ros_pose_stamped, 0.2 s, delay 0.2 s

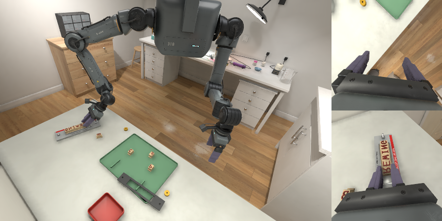R 219 -569 841, 36 -67 -65, -84 -53 8, 25. L 520 124 977, 8 -12 -99, -98 19 -10, 94. Base. Camera 973 -171 1580, -77 10 -63, 5 99 10
right_pose: {position: {x: 0.2189, y: -0.5686, z: 0.8408}, orientation: {x: 0.804, y: -0.424, z: 0.347, w: 0.231}}
right_gripper: {position: 0.0252}
left_pose: {position: {x: 0.5197, y: 0.1244, z: 0.9769}, orientation: {x: 0.631, y: -0.773, z: 0.070, w: 0.008}}
left_gripper: {position: 0.0940}
base: {forward: 0.0000, left: 0.0000, turn_left: 0.000}

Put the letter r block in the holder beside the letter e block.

right_pose: {position: {x: 0.2184, y: -0.5724, z: 0.8398}, orientation: {x: 0.796, y: -0.441, z: 0.366, w: 0.196}}
right_gripper: {position: 0.0213}
left_pose: {position: {x: 0.5198, y: 0.1246, z: 0.9770}, orientation: {x: 0.631, y: -0.773, z: 0.070, w: 0.008}}
base: {forward: 0.0001, left: 0.0000, turn_left: 0.000}
